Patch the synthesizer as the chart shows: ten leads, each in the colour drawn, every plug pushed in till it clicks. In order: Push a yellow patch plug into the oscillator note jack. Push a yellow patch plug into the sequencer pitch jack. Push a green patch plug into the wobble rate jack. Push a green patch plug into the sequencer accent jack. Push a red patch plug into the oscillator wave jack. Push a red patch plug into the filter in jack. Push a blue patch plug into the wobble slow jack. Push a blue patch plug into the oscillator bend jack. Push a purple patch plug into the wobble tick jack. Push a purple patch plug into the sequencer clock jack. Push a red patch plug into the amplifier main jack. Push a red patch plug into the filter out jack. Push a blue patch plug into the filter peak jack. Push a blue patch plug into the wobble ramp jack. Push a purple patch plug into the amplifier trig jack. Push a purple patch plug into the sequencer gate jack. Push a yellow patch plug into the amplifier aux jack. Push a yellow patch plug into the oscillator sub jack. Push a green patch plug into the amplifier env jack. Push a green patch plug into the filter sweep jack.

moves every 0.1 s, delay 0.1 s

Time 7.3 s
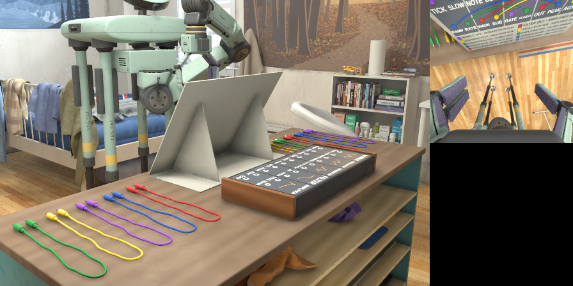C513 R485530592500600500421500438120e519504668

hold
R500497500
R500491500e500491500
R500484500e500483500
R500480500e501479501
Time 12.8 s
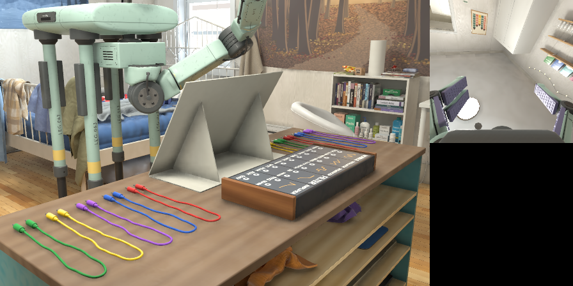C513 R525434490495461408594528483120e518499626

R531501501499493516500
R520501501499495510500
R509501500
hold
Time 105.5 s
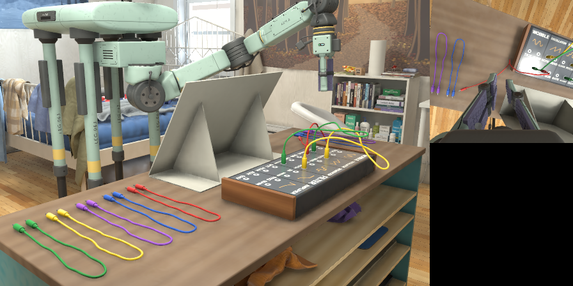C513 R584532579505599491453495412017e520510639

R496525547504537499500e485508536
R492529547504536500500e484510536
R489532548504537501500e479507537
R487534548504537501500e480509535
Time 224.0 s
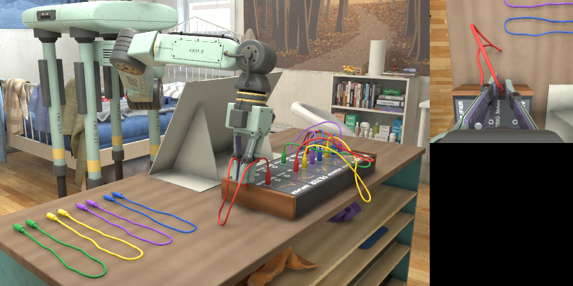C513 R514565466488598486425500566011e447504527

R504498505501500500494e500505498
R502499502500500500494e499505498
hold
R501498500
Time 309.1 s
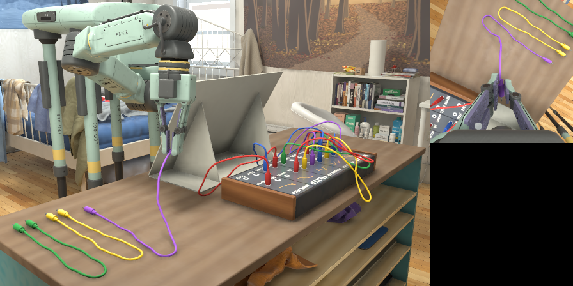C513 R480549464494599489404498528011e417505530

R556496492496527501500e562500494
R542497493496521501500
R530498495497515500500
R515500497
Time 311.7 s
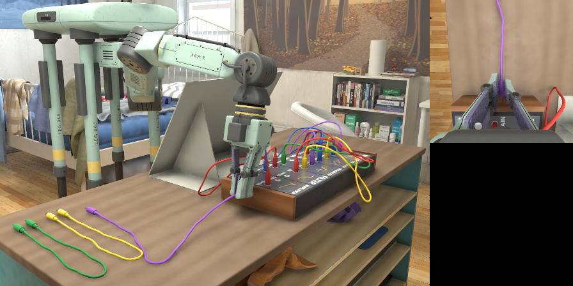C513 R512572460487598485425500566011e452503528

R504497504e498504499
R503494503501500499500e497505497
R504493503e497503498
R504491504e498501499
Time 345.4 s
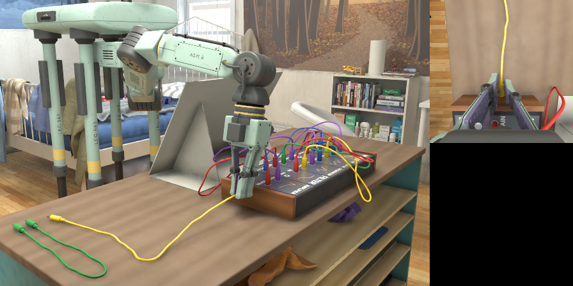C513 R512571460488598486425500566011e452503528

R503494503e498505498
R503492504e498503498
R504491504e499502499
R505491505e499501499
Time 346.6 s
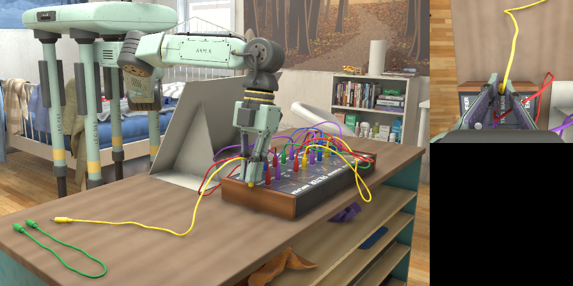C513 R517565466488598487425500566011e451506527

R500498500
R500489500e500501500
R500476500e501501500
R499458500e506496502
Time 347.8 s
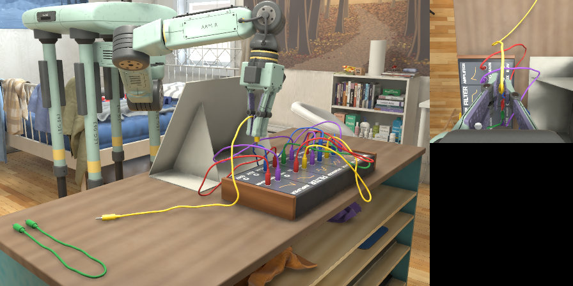C513 R522549488488598486425500566010e446502528

R500533502
R500517501
hold
R500501500
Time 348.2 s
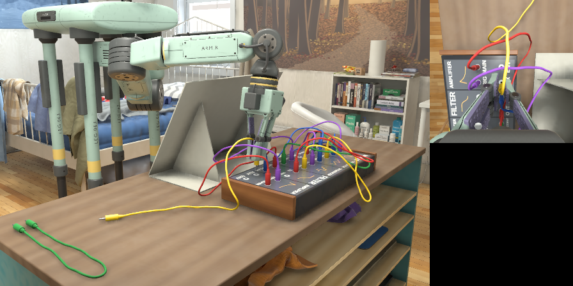C513 R523560489488598487425500566010e444509525

hold
hold
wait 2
Re500493503
Re501482508
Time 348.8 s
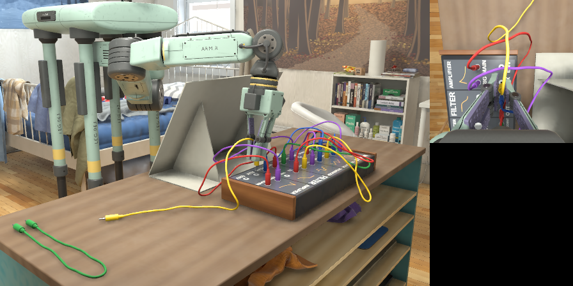C513 R522560489488598487425500566010e444509525

Re503474512
Re504472514
Re505473515
Re505479512
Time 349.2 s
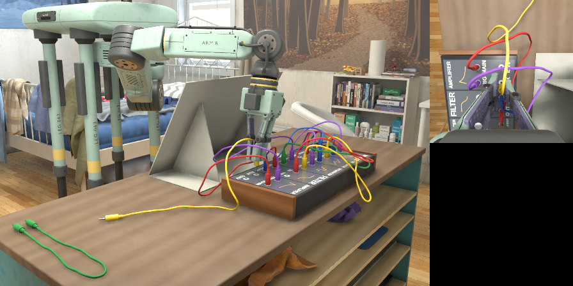C513 R522561489488598487425500566010e445500529

hold
hold
hold
hold
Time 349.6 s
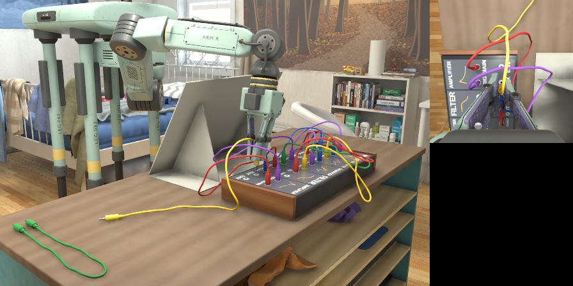C513 R522561489488598487425500566010e446495532

hold
R500502500
R499505499
R499508499
R499508500
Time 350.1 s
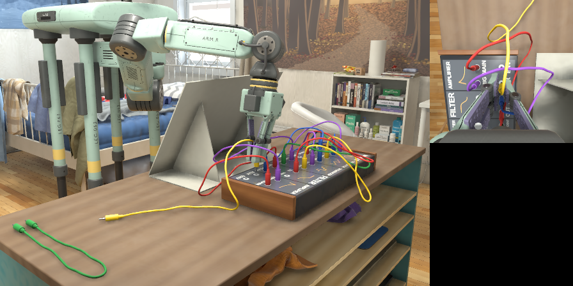C513 R522562489488598487425500566010e446495531

R500508501
R500507500
R500508500
R500509500
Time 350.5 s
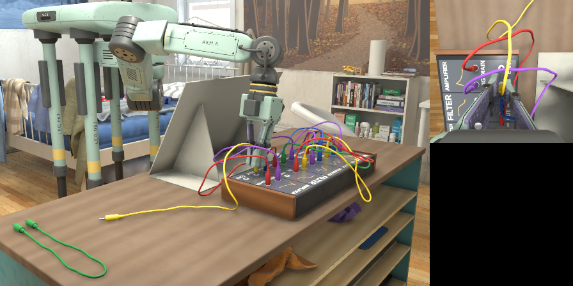C513 R522564489488598487425500566010e446496531

R500508500
R500508500
R500509500
R500510500
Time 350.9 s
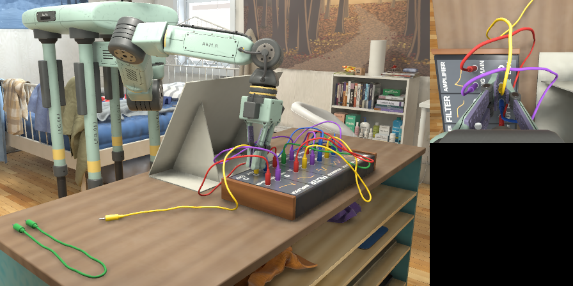C513 R522565489489598487425500566010e446497530

R500511500
hold
R500509500
R500510500
R500512500
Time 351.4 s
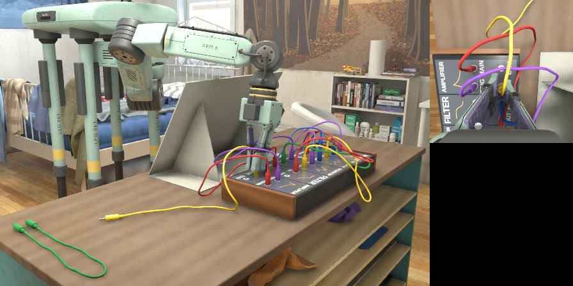C513 R522566489489598486425500566010e446498530

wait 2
R500504499
R500506499501500500531e498507496
R500507500e498508495
hold
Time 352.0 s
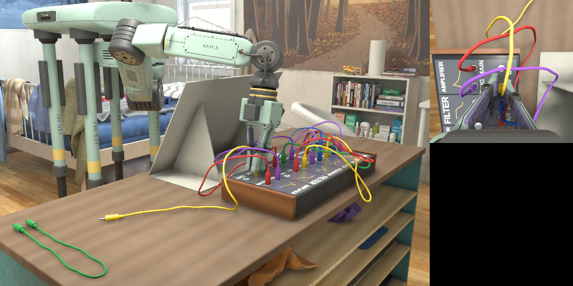C513 R522567489488598487425500566013e445499530

R500499500
hold
hold
R500499500
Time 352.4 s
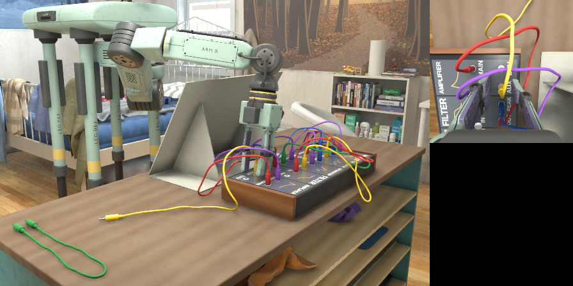C513 R522568489489599487425500566041e445500529

R497491497e498503498
R495480494e495506497
R495464494e496509495
R498452497e501507496
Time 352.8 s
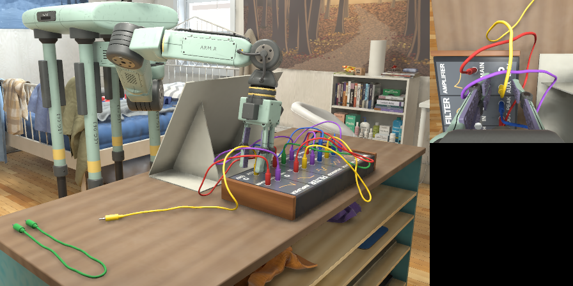C513 R521564488489599487425500566041e444501528

R500446500e508497501
R501448501500500501500e512487507
R502457501e512485509
R502470502e510488507
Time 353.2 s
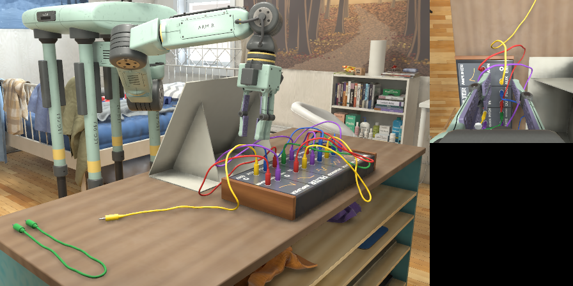C513 R521544487489599487425500566041e445500529

R501485501
hold
hold
hold
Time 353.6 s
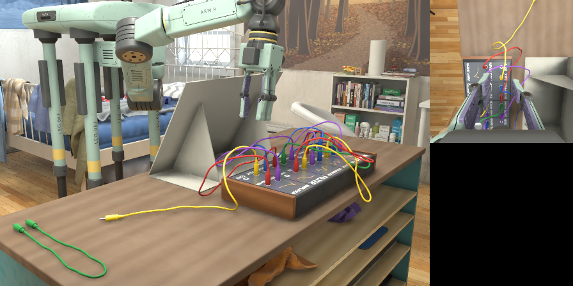C513 R521536488488599487425500566041e448497530

R500499500500499499500
R500495500502495496500
R500489499503490492476
R497483497505483489500
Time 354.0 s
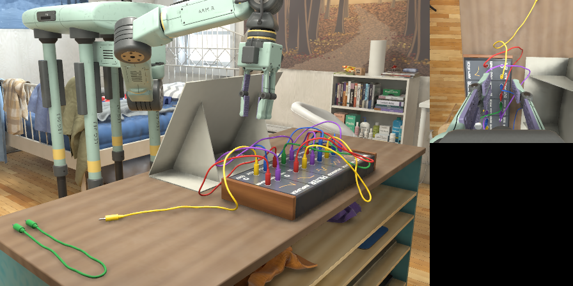C513 R521534488492599488422501563041e447497530

R492481493506476487500
R481485486504469490500e476509495
R472492479501465495500e478508497
R465498475498463500500e481508497
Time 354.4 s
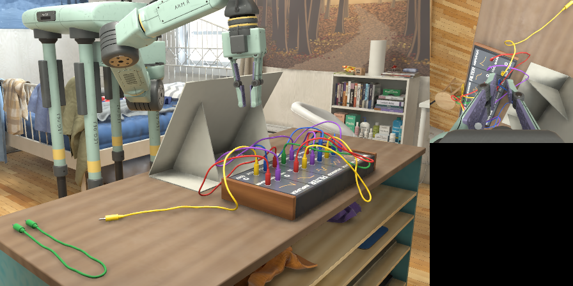C513 R516528484510599495406511532017e439500529

R462501473496462502500e482509497
R460504473495462503500e482509497
R460506474495462503500e482509498
R461509476496462503500e482510498
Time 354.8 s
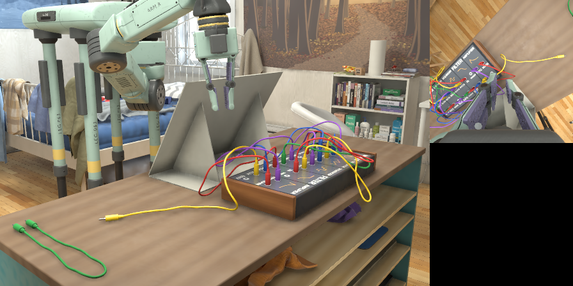C513 R501528473510599495403509479017e431503528

R461512478496461503500e482511498
R462516481497462503500e481512498
R462519484498462503500e481515498
R462523487499462504500e480515499
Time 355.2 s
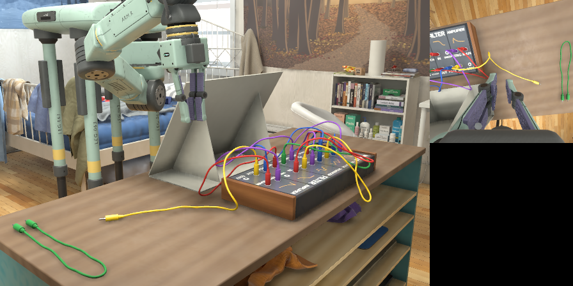C513 R485534465509599496427504432017e423508527

R463526489499462504500e480516500
R463529490499461504500e479517500
R463530491500461504500e480516501
R463531492500462504500e480507504
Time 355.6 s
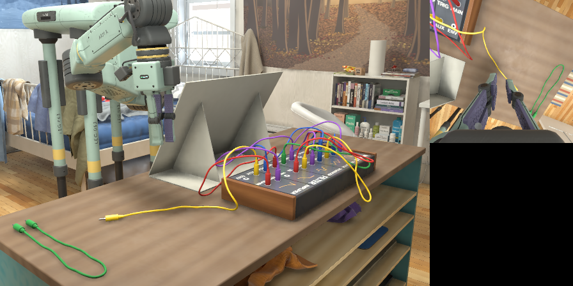C513 R470544460506600499472501404017e415515527

R463533492500463504500e480508505
R467538493500467503500e480514504
R476541495500474502500e482521502
R486538497500484502500e487520501
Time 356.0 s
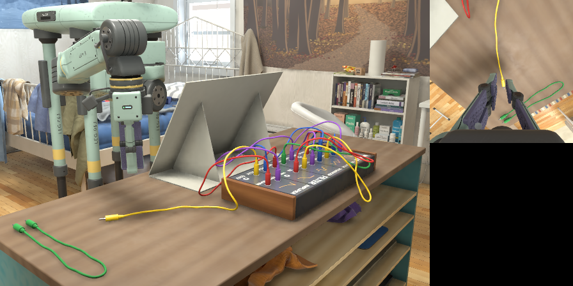C513 R456559457501600501521501402017e406519528

R494529499500493501500e493513500
R500514500
R500505500
hold
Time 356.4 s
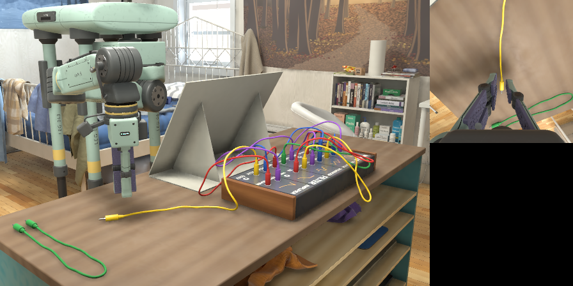C513 R453569457500600501531501405017e403525529

R500500500500500500500
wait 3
R496506499
R492513497
R489519496499500500500
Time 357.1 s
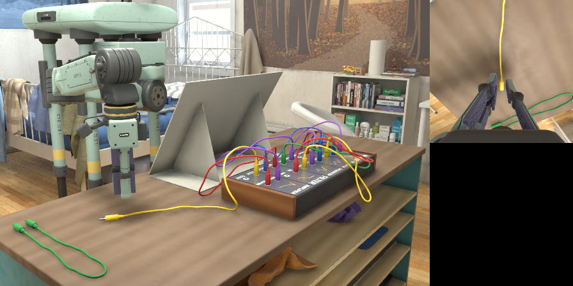C513 R452570456500600501531501405017e402526529

R490521497
R493522498
R497520499
R499514500
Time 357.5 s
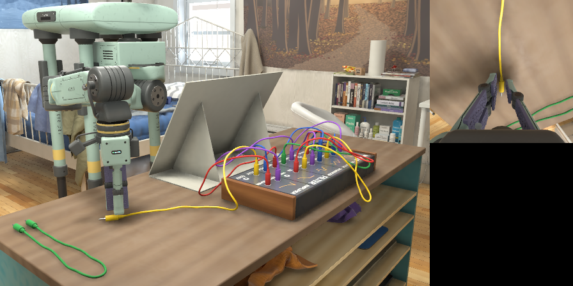C513 R449579455500600500531500405017e399531529

R500508500500500500492
hold
hold
R500500500
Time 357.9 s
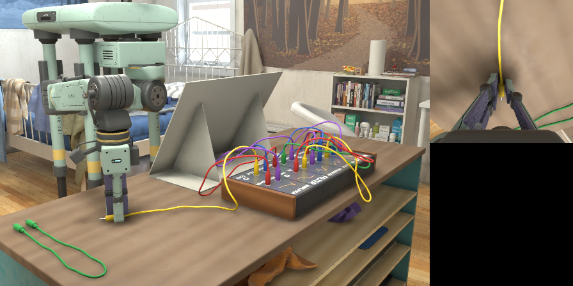C513 R449582455500600500531500405011e399533529

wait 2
R500498500
R500488500e500490502
R500476500500503499500
R500464500500514499500
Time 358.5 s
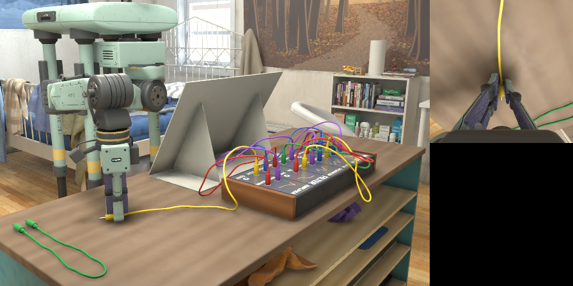C513 R449581455500600500531500405011e399532529

R500459500500526498500
R502457500500535498500e505477503
R504460501500539498500e506476503
R511466501499540498500
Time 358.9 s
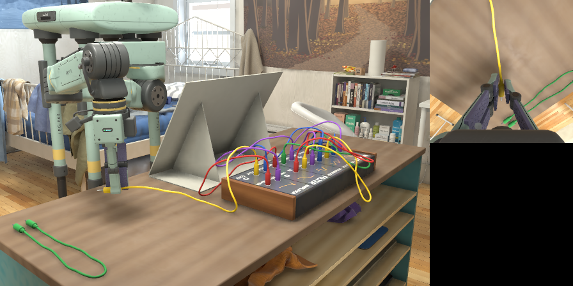C513 R449565455502600500500500400011e400524530

R518473501498540498500
R526481502498540498500
R533487503498540498500e515488497
R538493503497540499500e518488496
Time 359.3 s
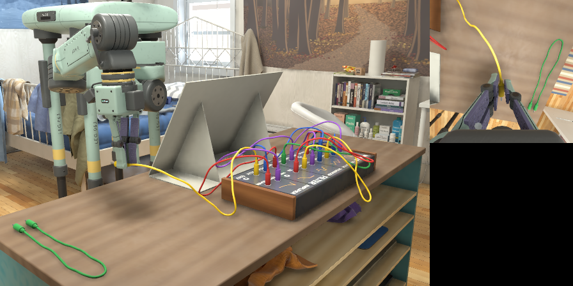C513 R456553456504600496446498416011e404517530

R540495503497540499500e521489495
R542496503497540499500e524490495
R542496504497540499500e528490494
R543496504497540499500e532491494
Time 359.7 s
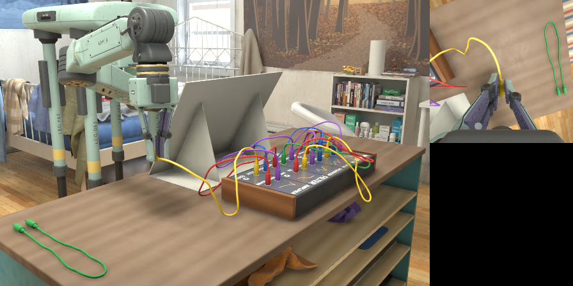C513 R472551457501600490410497457011e413513528

R541496503497540499500e534492495
R541496503497540499500e537492496
R541496504496540499500e539493497
R540496504496538499500e540495498
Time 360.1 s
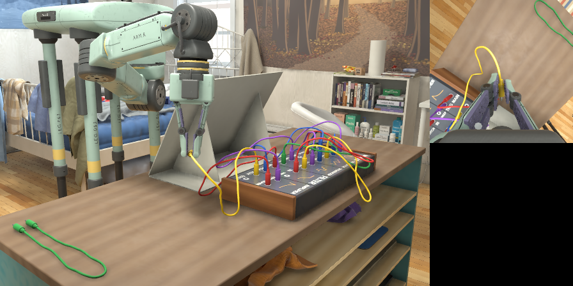C513 R489549458495599487401497513011e427509526

R537497504497536499500e541497499
R528497503498528499500
R521498502498520499500
R510499501499510500500
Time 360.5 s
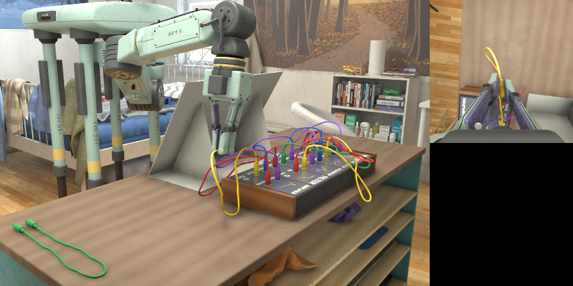C513 R504548460490599487419499559011e443508525

R504500500499504500500
hold
hold
hold
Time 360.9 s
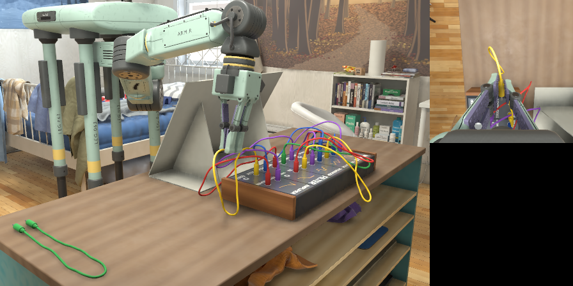C513 R506548460488598487425500566011e447508525

R502502500
R506509501500499500500e503497501
R510518501500498500500e506495501
R513525501500498501500e509494503
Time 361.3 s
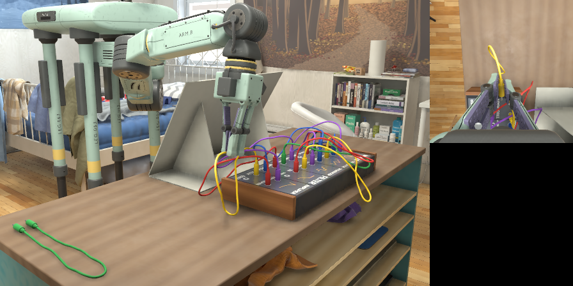C513 R508550460488598487424500565011e447508525

R513532501e511494503
R511535500e510493504
R507534498500500499500e508492505
R503529497500501499500e508493504
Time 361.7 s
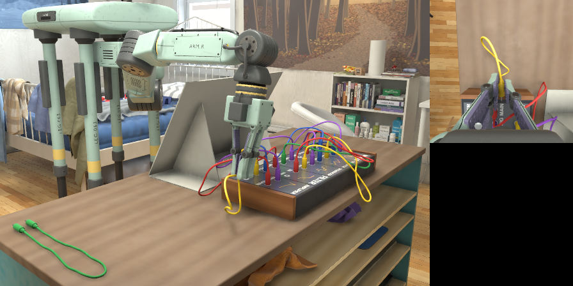C513 R513563460488598487423499564011e451505527

R500523497500502499500e506494504
R498515497e503496503
R498507498500501499500e501497502
Re500499500
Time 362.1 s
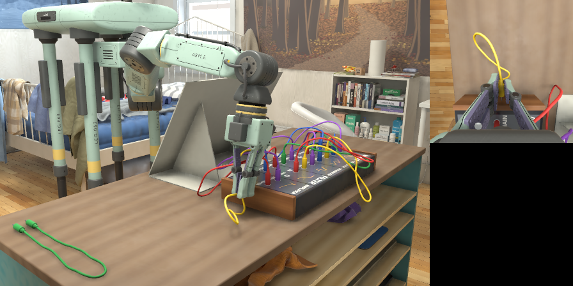C513 R513571459488598487425500566011e454503528

hold
hold
hold
R502500503
R504499505e499501499
